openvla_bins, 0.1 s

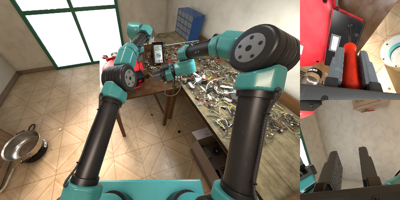R 29 -142 737, -92 20 34, -8 75 -66, 29. L -82 -296 876, 3 56 83, 58 67 -47, 21. Camera 739, 0 -66 -75

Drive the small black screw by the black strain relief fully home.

128 128 128 128 128 128 80 128 128 128 128 144 151 0
